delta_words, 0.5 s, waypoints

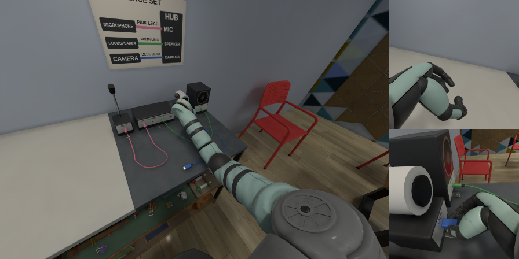R -2 446 643, -38 68 63, 92 18 36, 2, tips 7 30 103, 13 51 105, 5 37 53. L -507 321 32, 37 58 73, 89 1 -46, 13, tips 14 -21 90, 14 -58 92, 5 -37 62. Base. Head -34 32. Camera 492, 7 66 75, 99 -11 0

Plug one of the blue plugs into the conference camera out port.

R up 1 close 2t509530484i507468481m500500500 L right 0 tipaway 0 open 1i500500500m500500499 B500500500 E501500
